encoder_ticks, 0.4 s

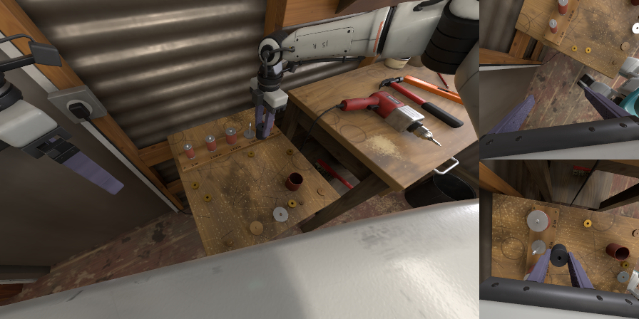R joints 105 28 -120 78 -71 72 117, 545 -185 859, -1 0 -100, -96 -28 1, 42. L joints 99 60 -80 121 -76 104 -157, 370 250 989, 0 0 -100, -64 -77 0, 128. Torso joints 318. Base. Head -12 55. Camera 141 -15 1276, 56 -12 -82, -21 -98 0
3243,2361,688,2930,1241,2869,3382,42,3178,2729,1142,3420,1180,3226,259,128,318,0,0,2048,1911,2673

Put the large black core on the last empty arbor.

3217,2227,724,2672,1292,2951,3355,33,3179,2729,1143,3420,1181,3226,259,128,318,0,0,2048,1910,2672
